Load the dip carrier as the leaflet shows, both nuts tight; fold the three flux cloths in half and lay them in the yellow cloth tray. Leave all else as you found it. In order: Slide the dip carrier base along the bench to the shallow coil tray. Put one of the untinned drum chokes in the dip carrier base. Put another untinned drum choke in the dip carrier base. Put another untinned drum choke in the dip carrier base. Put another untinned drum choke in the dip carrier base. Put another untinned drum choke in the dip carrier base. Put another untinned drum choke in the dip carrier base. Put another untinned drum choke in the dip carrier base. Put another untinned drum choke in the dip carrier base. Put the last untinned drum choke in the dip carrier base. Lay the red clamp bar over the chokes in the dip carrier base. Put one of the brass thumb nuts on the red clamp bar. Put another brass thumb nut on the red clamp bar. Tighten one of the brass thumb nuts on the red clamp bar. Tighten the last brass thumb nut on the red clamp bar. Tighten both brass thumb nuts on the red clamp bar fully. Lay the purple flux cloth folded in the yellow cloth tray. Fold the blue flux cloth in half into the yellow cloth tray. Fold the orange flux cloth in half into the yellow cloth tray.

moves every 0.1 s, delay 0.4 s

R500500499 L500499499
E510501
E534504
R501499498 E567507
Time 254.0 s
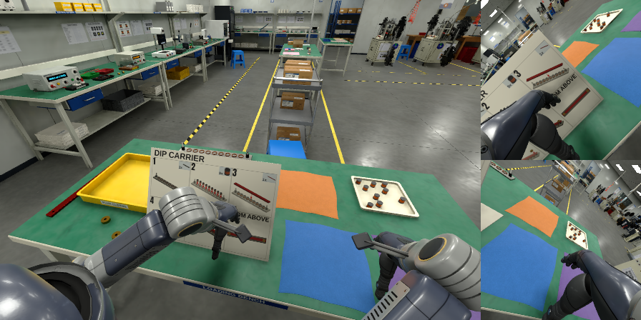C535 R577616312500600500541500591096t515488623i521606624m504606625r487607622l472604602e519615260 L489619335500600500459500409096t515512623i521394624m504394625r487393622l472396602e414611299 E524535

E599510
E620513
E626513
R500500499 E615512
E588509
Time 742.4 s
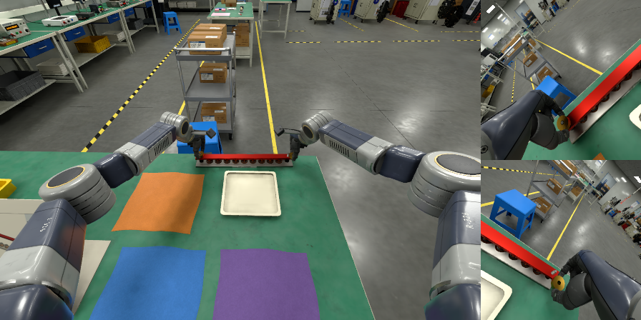C543 R550631402500600500503500600013t514527625i515566625m507545562r490543556l478542551e586565307 L458636409500600500483500401012t511472625i518434625m507456570r490459562l478460556e423576311 E500543

Lt496497500i503503500
Lt496500500i504500500
Lt495502500i504498500
Lt498503500i502496500
Lt505506500i496493500
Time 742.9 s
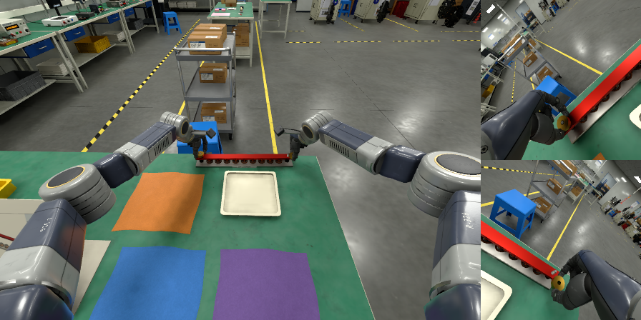C543 R550631402500600500503500600013t514527625i515566625m507545562r490543556l478542551e586565307 L458636409500600500483499401004t501467624i528439625m507456570r490459562l478460556e423576311 E500543

Lt513508500i489492500
Lt516508500i485493500
Lt512504500i488498500
Lt507497499i494504499
Lt503490498i499511498
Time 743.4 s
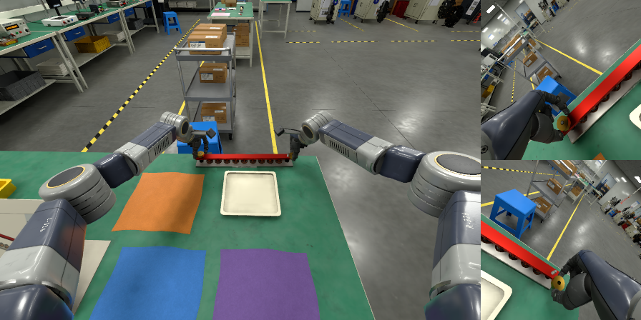C543 R550631402500600500503500600013t514527625i515566625m507545562r490543556l478542551e586565307 L458636409500600500483499401011t500471625i529434625m507456570r490459562l478460556e423576311 E500543

Lt502487498i501513498
Lt498489498
Li502510498
Lt497489498i503510497
Lt496489498i505511497
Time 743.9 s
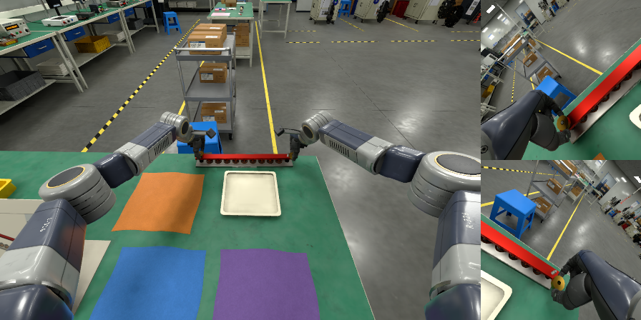C543 R550631402500600500503500600013t514527625i515566625m507545562r490543556l478542551e586565307 L458636409500600500483499401013t515473624i516434625m507456570r490459562l478460556e423576311 E500543

Lt495487498i505511497
Lt496486498i505512497
Lt497486498i504513497
Lt498485498i502513497
hold
Lt496498500i503501500
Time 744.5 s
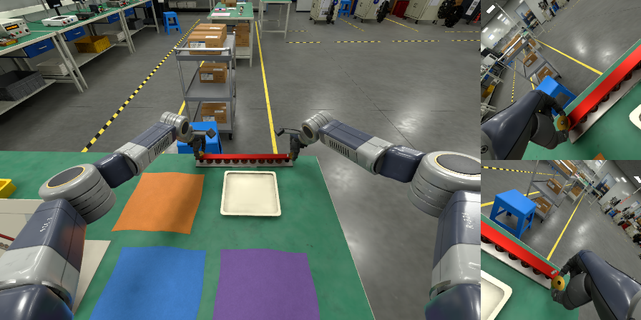C543 R550631402500600500503500600013t514527625i515566625m507545562r490543556l478542551e586565307 L458636409500600500483499401011t509472625i521435625m507456570r490459562l478460556e423576311 E500543

Lt495502500i504498500
Li504497500
Lt502505500i499494500
Lt509508500i491492500
Lt515509500i485492500
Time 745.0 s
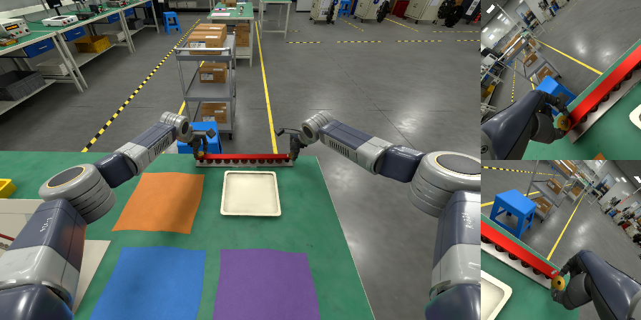C543 R550631402500600500503500600013t514527625i515566625m507545562r490543556l478542551e586565307 L458636409500600500483499401004t500467625i529440625m507456570r490459562l478460556e423576311 E500543

Lt515507500i486495500
Lt510499499i492501499
Lt504492499i497508499
Lt501487498i500513498
Lt498489498i501512498
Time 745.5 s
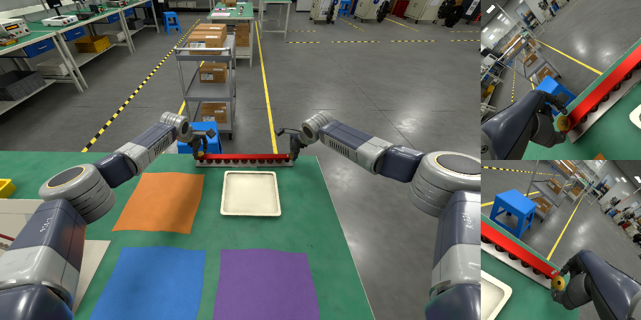C543 R550631402500600500503500600013t514527625i515566625m507545562r490543556l478542551e586565307 L458636409500600500483499401016t505475625i523431625m507456570r490459562l478460556e423576311 E500543

Lt498490498i502510498
Lt497490498i503510498
Lt497489498i505510498
Lt495488498i505511498
Lt495487498i505512497
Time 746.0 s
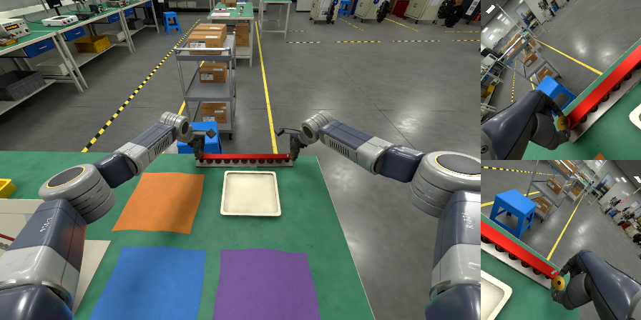C543 R550631402500600500503500600013t514527625i515566625m507545562r490543556l478542551e586565307 L458636409500600500483500401013t514473624i515434625m507456570r490459562l478460556e423576311 E500543

Lt496486498i504513497
Lt498485498i503513497
Li501513497
Lt496497500i503502500
Lt496500500i504499500
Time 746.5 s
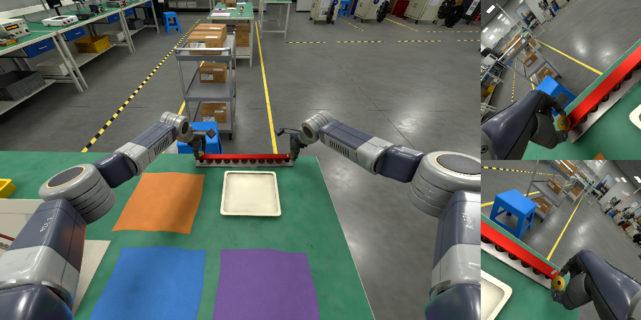C543 R550631402500600500503500600013t514527625i515566625m507545562r490543556l478542551e586565307 L458635409500600500483500401011t507471625i522436626m507456570r490459562l478460556e423576311 E500543

Lt495502500i504497500
Lt499504500i501496500
Lt506507500i494493500
Lt513508500i487492500
Lt516507500i485493500
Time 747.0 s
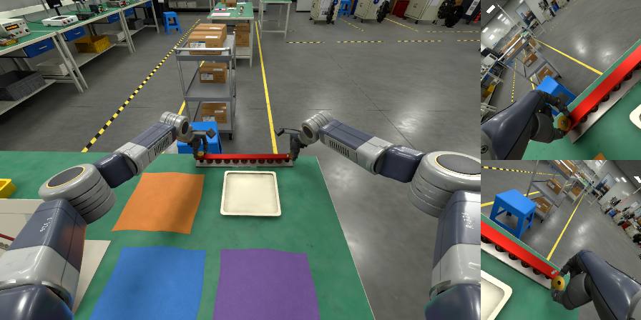C543 R550631402500600500503500600013t514527625i515566625m507545562r490543556l478542551e586565307 L458636409500600500483500401005t499467625i530439626m507456570r490459562l478460556e423576311 E500543

Lt512502500i489499500
Lt506495499i495506499
Lt502489498i499512498
Lt501488498i501512498
Lt499490498
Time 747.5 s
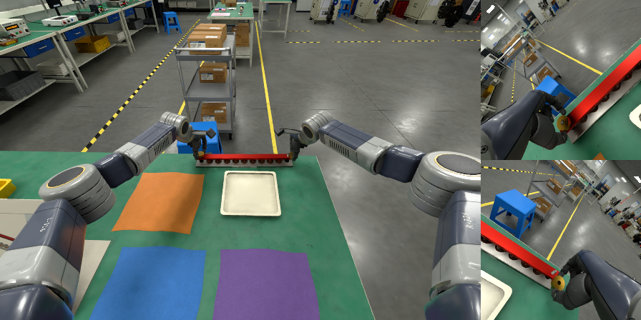C543 R550631402500600500503500600013t514527625i515566625m507545562r490543556l478542551e586565307 L458636409500600500483499401018t509476625i520430626m507456570r490459562l478460556e423576311 E500543

Lt498490498i503510498
Lt497489498i504510497
Lt496488498i505511497
Lt495487498i505512497
Lt496486498i505512497
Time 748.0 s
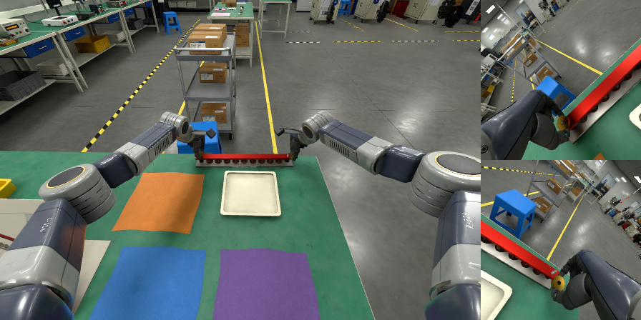C543 R550631402500600500503500600013t514527625i515566625m507545562r490543556l478542551e586565307 L458636409500600500483500401013t514473625i515434626m507456570r490459562l478460556e423576311 E500543

Lt497485498i504513497
Lt499485498i502513497
Lt500486498
Lt495499500i503500500
Lt494502500i504497500
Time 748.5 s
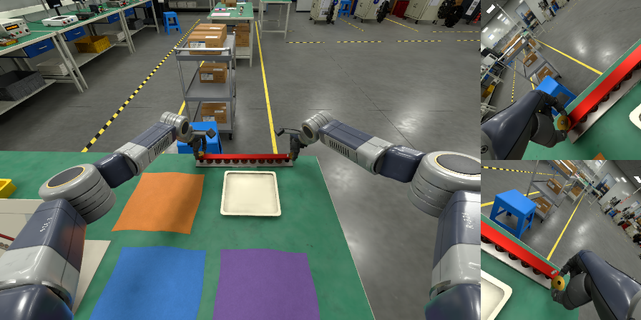C543 R550631402500600500503500600013t514527625i515566625m507545562r490543556l478542551e586565307 L458636409500600499483499401009t506470625i525437625m507456570r490459562l478460556e423576311 E500543

Lt496503500i503496500
Lt503506500i498494500
Lt511508500i490492500
Lt516508500i485493500
Lt514505499i487497500
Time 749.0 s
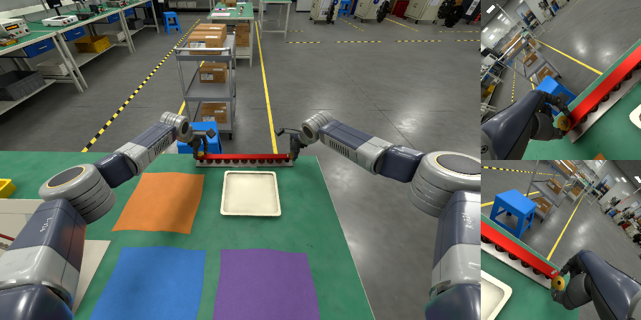C543 R550631402500600500503500600013t514527625i515566625m507545562r490543556l478542551e586565307 L458636409500600500483500401006t497468625i532438625m507456570r490459562l478460556e423576311 E500543

Lt508498499i493503499
Lt504491499i498509499
Lt501487498i500512498
Lt498489498i501511498
Li502510498
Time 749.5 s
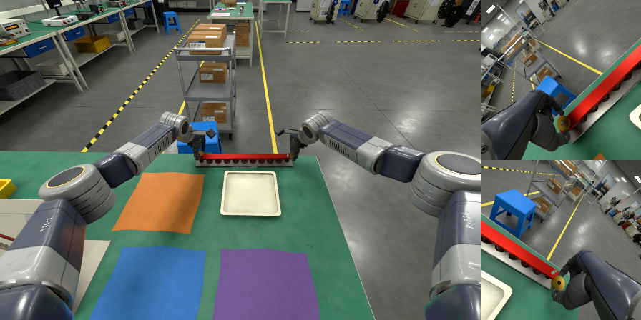C543 R550631402500600500503500600013t514527625i515566625m507545562r490543556l478542551e586565307 L458636409500600500483500401019t513477625i517430625m507456570r490459562l478460556e423576311 E500543

Lt497490498i503510498
Lt496489498i504511498
Lt495488498i505511497
Lt495487498i506512497
Lt496486498i505513497
Lt497485498i503513497
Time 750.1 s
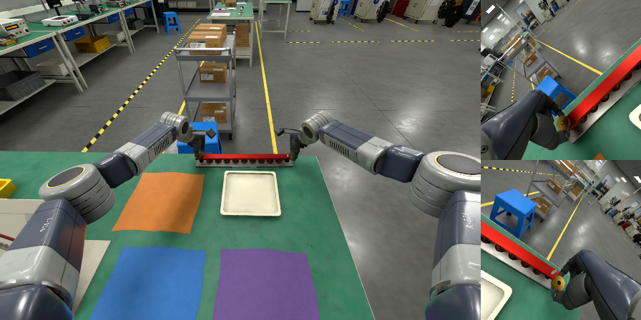C543 R550631402500600500503500600013t514527625i515566625m507545562r490543556l478542551e586565307 L458636409500600500483500401012t513472625i516434625m507456570r490459562l478460556e423576311 E500543

Lt498485498i500512497
Lt493496499i503502500
Lt492499499i504499500
Lt493501499i504498500
Lt500504500i500496500
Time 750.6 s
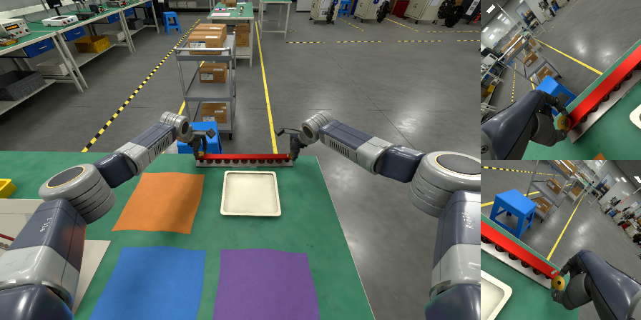C543 R550631402500600500503500600013t514527625i515566625m507545562r490543556l478542551e586565307 L458636409500600500483500401008t505470625i527438626m507456570r490459562l478460556e423576311 E500543

Lt508508500i493493500
Lt515509500i487492500
Lt515507500i485494500
Lt510501499i490500499
Lt505493499i496507499
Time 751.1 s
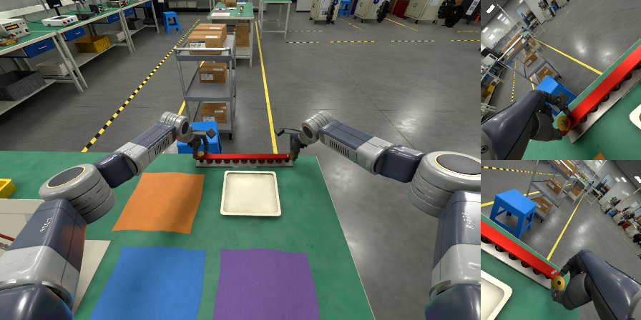C543 R550631402500600500503500600013t514527625i515566625m507545562r490543556l478542551e586565307 L458636409500600499483499401008t496469625i532437626m507456570r490459562l478460556e423576311 E500543

Lt502488498i500512498
Lt499488498i501512498
Li502511498
Lt497489498i503511498
Lt496489498i504511497
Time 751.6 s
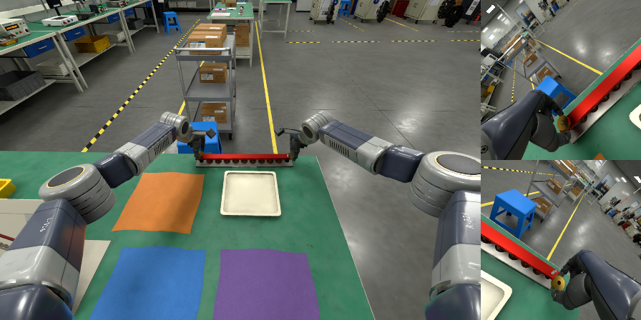C543 R550631402500600500503500600013t514527625i515566625m507545562r490543556l478542551e586565307 L458636409500600500483499401016t514475624i515432625m507456570r490459562l478460556e423576311 E500543

Lt495488498i505512497
Lt494486498i505513497
Lt494485498i505513497
Lt495484498i504512497
Lt495484497i502511497
